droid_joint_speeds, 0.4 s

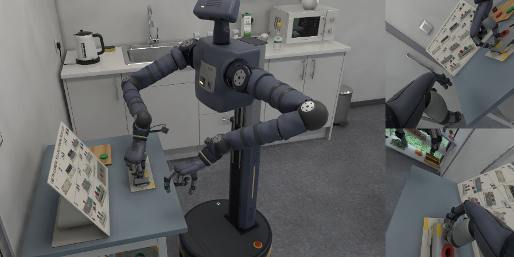R joints 66 16 -91 96 41 -56 45, 494 89 63, -1 0 -100, 71 70 0, 14, tips 14 29 124, 24 58 126, 6 59 125, -10 40 61, -21 39 55. L joints 21 91 -56 133 1 -34 69, 439 329 122, 34 10 -94, -89 36 -29, 66, tips 15 -6 125, 24 -87 125, 7 -87 125, -10 -40 66, -21 -39 59. Torso joints 745. Base. Camera 873 1213 897, -43 -77 -48, -87 50 -2

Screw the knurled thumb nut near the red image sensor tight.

[-0.29, -0.46, 0.20, -0.13, -0.74, -1.36, 1.61, 1.00, 0.000, 0.000, 0.000, 0.000, 0.000, 0.000, 0.000, 0.000, 0.000, 0.000, 0.002, -0.007, -0.001, 0.003, -0.004, 0.00, 0.00, 0.00, 0.00, 0.00, 0.00, 0.00, 0.31, 0.000, 0.000, 0.000, 0.000, 0.000, 0.000, 0.000, 0.000, 0.000, 0.000, 0.000, 0.000, 0.000, 0.000, 0.000, 0.000, 0.000, 0.000, 0.000]
